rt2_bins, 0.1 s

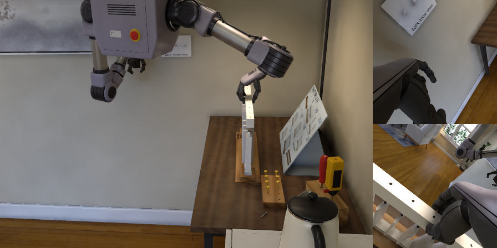R 284 -352 269, 1 2 -100, -42 91 2, 21, tips 15 30 124, 22 67 125, 5 67 126, -12 66 122, -31 63 109. L 367 287 308, -12 5 -99, -99 0 12, 35, tips 16 -12 114, 24 -81 115, 5 -43 74, -11 -40 66, -27 -38 59. Base. Camera -1327 -938 853, 81 45 -37, 47 -88 -3

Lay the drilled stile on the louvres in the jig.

0 128 128 125 128 128 127 237 128 128 128 128 128 128 128 128 128 128 128 128 128 128 128 128 128 128 128 128 128 161 128 128 128 128 128 128 128 128 128 128 128 128 128 128 128 128 128 128
